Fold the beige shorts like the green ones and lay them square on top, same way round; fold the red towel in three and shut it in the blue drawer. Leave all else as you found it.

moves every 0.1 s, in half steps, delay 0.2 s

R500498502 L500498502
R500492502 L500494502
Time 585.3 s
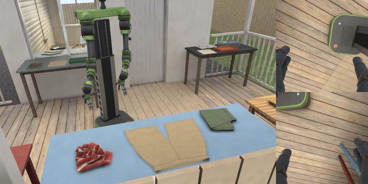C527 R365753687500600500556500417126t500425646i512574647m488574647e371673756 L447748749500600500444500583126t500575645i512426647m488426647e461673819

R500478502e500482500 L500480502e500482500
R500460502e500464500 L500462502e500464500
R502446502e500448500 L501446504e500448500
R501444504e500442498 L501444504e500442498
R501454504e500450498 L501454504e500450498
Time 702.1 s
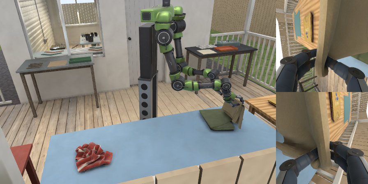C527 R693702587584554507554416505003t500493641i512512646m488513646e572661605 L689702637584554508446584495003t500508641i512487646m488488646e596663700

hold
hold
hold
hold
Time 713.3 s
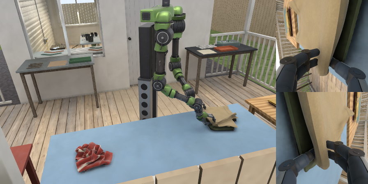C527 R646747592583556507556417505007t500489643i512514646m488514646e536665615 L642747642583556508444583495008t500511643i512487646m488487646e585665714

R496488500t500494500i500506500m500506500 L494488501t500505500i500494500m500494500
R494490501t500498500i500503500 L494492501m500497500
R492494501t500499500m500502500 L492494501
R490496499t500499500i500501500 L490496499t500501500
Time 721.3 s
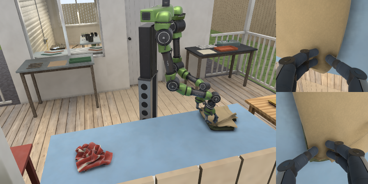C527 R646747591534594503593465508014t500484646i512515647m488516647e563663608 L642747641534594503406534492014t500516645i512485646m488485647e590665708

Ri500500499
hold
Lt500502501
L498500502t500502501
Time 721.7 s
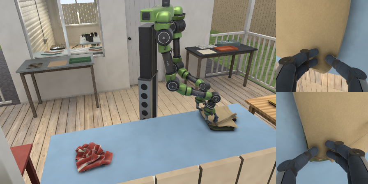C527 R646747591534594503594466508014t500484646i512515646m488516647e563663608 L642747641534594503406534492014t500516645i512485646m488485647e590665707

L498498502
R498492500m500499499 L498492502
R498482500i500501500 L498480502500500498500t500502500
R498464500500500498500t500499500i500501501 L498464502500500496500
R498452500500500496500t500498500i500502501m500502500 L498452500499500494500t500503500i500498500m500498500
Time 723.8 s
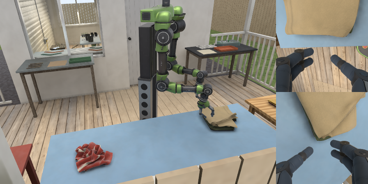C527 R633727586544590492588456485036t500473646i512526647m488526647e543665612 L647727663544590497410544503037t500527646i512474647m488474647e577665723

R427490474499520494500t500496500i500504500m500504500 L525490616501506494500t500504500i500497500m500496500
R425492474497518494500t500498500i500502500m500502500 L526492622501508494500m500498500
R427494474498518496500t500497500i500503500m500503500 L526494618501508494500t500503500i500497500m500497500
R431496478498516496500 L523496610501506494500
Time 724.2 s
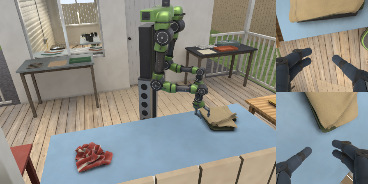C527 R623726582545588487585453476043t500469646i512530647m488530647e533665616 L651726679547588495412547506044t500531646i512470647m488470647e568663725

R441498481t500498500i500503500m500502500 L519498592502504496500t500502500i500498500m500498500
R454498485500510498500t500498500 L514498573502502496500
R471500489500506498500 L509498547
Li500499500
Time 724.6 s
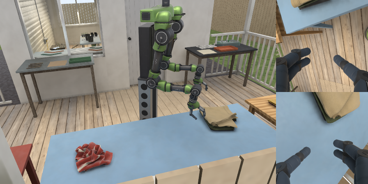C527 R613725579546587483582451470048t500467646i512532647m488532647e525663621 L655725695549587494413549509049t500533646i512468647m488468647e561662722

hold
L500500504
R498498500
hold
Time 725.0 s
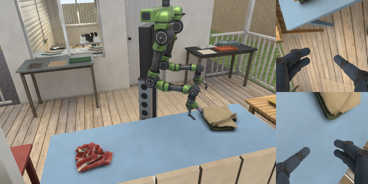C527 R610725578546587482581450468049t500466646i512533647m488532647e523662623 L656725699550587494414550510049t500534646i512467647m488468647e559662720

E499500
E485500
E462500
E441500
E440500
E458500
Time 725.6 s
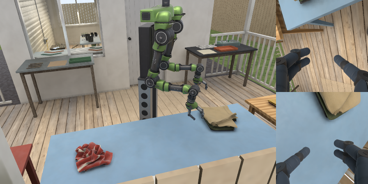C527 R610725578546587482581450468050t500466646i512533647m488532647e523662623 L656725700550587494414550510050t500534646i512467647m488468647e559662720

hold
hold
R498500501
hold
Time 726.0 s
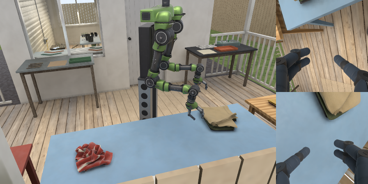C527 R610725578546587482581450468050t500466646i512533647m488532647e523662623 L656725699550587494414550510050t500534646i512467647m488468647e559662720

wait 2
B500500499
B498498493
B495494482
B491490469
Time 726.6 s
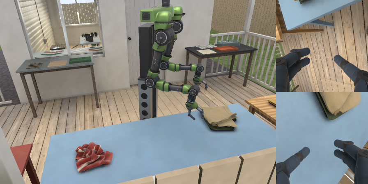C527 R610725578546587482581450468050t500466646i512533647m488532647e523662623 L656725699550587494414550510050t500534646i512467647m488468647e559662720

B488487457
B485485447
B482482439
B479480431
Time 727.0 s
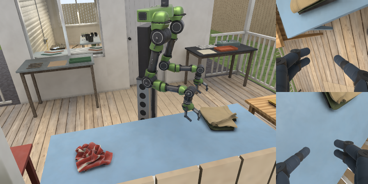C527 R599725571544587478578451462050t500466646i512533647m488532647e515662623 L654725689549587490415550516050t500534646i512467647m488468647e559662717

B478478425
B477477421
B476477419
B475477418
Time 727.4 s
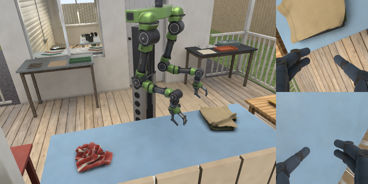C527 R568725559540587470569450448050t500466646i512533647m488532647e496662626 L644725664546587481420550532050t500534646i512467647m488468647e557662710

B476477418
B477478422
B479479427
B481481434
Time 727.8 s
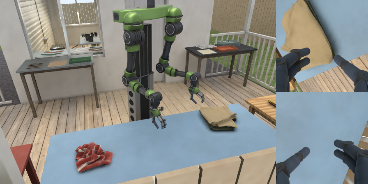C527 R528725552532587462555450433050t500466646i512533647m488532647e474662634 L627725636541587471429550550050t500534646i512467647m488468647e553662701

B484483442
B486486451
B489489462
B492492473
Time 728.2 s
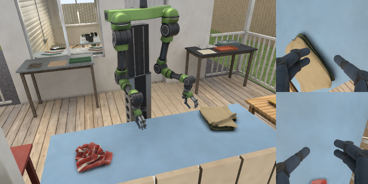C527 R497725553525587457543450424050t500466646i512533647m488532647e458662645 L610725619535587464439550562050t500534646i512467647m488468647e548662695

B496495486
B499496495
B500493498
B500485497
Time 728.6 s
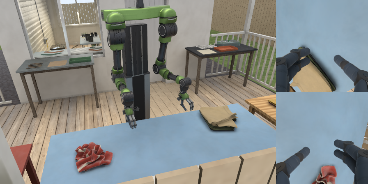C527 R480725556520587454534450420050t500466646i512533647m488532647e451662650 L598725610531587461446550568050t500534646i512467647m488468647e546662693

B499475495
B498466493
B497458491
B497451490
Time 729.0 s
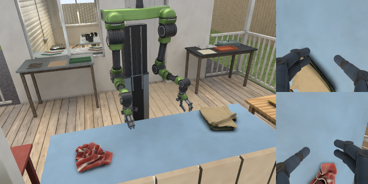C527 R477725555519587454534450420050t500466646i512533647m488532647e446662649 L596725608530587460446550568050t500534646i512467647m488468647e541662690

B497445489
B497441487
B497437486
B497434486
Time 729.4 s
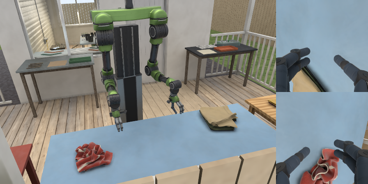C527 R453725549518587454532450419050t500466646i512533647m488532647e427662644 L573725598529587460449550570050t500534646i512467647m488468647e523662683

L497498501 B496431486
B496430485
B496430485
B496432485
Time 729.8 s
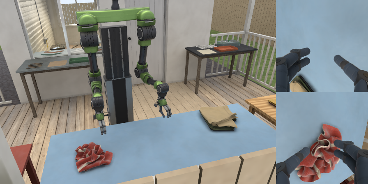C527 R423725541516587453528450418050t500466646i512533647m488532647e401662637 L545725586528587459451550572050t500534646i512467647m488468647e498662673

B496434486
B496438486
B497442487
B497448489
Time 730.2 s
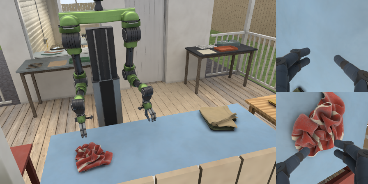C527 R390725535514587452525450417050t500466646i512533647m488532647e372662632 L514725574526587457455550574050t500534646i512467647m488468647e471662663

B498454491
B498461492
B499469493
B499477495
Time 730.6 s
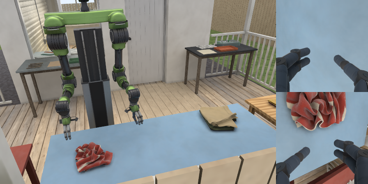C527 R364725532513587452522450416050t500466646i512533647m488532647e351662629 L490725567525587457457550575050t500534646i512467647m488468647e450662657

B499486497
hold
hold
hold
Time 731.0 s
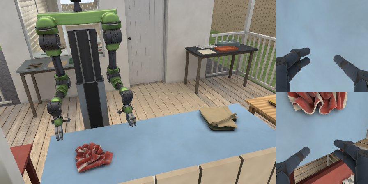C527 R353725530512587452521450416050t500466646i512533647m488532647e340662628 L479725563524587456458550576050t500534646i512467647m488468647e440662654

hold
hold
hold
L491498496501496502500
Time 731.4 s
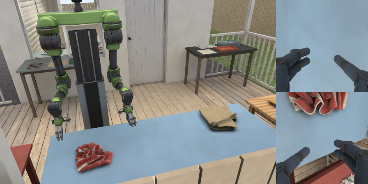C527 R354725531512587452521450416050t500466646i512533647m488532647e340662628 L479725563524587456458550576050t500534646i512467647m488468647e440662654

L486500488501494504500t500499500i500501500
L480502479502488507500
L472502471503484511500t500498500m500501500
L464504462507478514500t500499500i500501500
